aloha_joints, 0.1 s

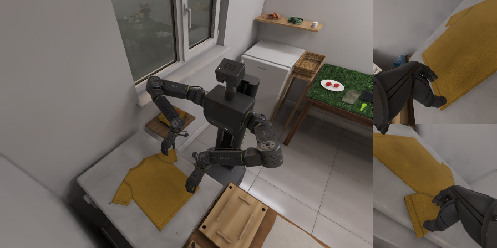R joints 124 48 -131 138 -126 66 -78, 438 -164 891, 0 0 -100, 100 -7 0, 46, tips 13 10 105, 18 69 106, 3 69 105, -10 69 102, -24 71 92. L joints 117 31 -126 114 62 -56 91, 527 85 891, 0 0 -100, -100 7 0, 46, tips 13 -10 105, 18 -68 106, 3 -69 105, -10 -69 102, -24 -71 92. Torso joints 624. Base. Camera 876 364 1843, -52 -45 -72, -63 77 -3
[2.049, 0.535, -2.192, 1.993, 1.084, -0.973, 1.591, 0.57, 0.013, -0.010, 0.105, 0.018, -0.068, 0.106, 0.003, -0.069, 0.105, -0.010, -0.069, 0.102, -0.024, -0.071, 0.092, 2.165, 0.840, -2.291, 2.403, -2.200, 1.159, -1.365, 0.57, 0.013, 0.010, 0.105, 0.018, 0.069, 0.106, 0.003, 0.069, 0.105, -0.010, 0.069, 0.102, -0.024, 0.071, 0.092, 0.624, 0.000, 0.000, 0.000]

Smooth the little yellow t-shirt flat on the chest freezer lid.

[2.028, 0.533, -2.198, 1.988, 1.058, -0.968, 1.604, 0.57, 0.013, -0.010, 0.105, 0.018, -0.068, 0.106, 0.003, -0.069, 0.105, -0.010, -0.069, 0.102, -0.023, -0.071, 0.092, 2.140, 0.831, -2.295, 2.401, -2.229, 1.161, -1.343, 0.57, 0.013, 0.010, 0.105, 0.018, 0.068, 0.105, 0.003, 0.069, 0.105, -0.010, 0.069, 0.102, -0.023, 0.071, 0.092, 0.624, 0.000, 0.000, 0.000]
